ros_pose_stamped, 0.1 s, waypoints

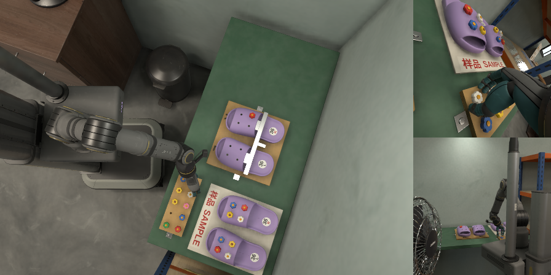R 466 -183 26, 0 0 -100, 23 -97 0, 35, tips 13 15 104, 18 63 105, 3 63 105. Base. Camera 510 -187 1236, 0 15 -99, 100 0 0
pose: {position: {x: 0.4662, y: -0.1834, z: 0.0262}, orientation: {x: -0.993, y: -0.114, z: 0.000, w: 0.002}}
gripper: {position: 0.0351}
thumb: {thumb_x: 0.0127, thumb_y: 0.0151, thumb_z: 0.1042}
index: {index_x: 0.0180, index_y: 0.0629, index_z: 0.1051}
middle: {middle_x: 0.0032, middle_y: 0.0627, middle_z: 0.1052}
base: {forward: 0.0000, left: 0.0000, turn_left: 0.000}

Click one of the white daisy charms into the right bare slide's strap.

pose: {position: {x: 0.4660, y: -0.1829, z: 0.0258}, orientation: {x: -0.993, y: -0.117, z: 0.000, w: 0.003}}
gripper: {position: 0.0255}
thumb: {thumb_x: 0.0127, thumb_y: 0.0201, thumb_z: 0.1042}
index: {index_x: 0.0179, index_y: 0.0588, index_z: 0.1051}
middle: {middle_x: 0.0032, middle_y: 0.0576, middle_z: 0.1051}
base: {forward: -0.0003, left: -0.0002, turn_left: 0.000}
